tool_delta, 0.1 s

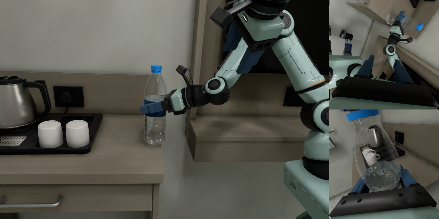R -39 252 745, -90 33 27, 28 -1 96, 71. L 161 58 529, -3 75 66, -32 -63 71, 56. Camera 1199, 1 33 94, 100 -4 0

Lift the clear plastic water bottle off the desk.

R484465444500500500494 L506512517523502512500
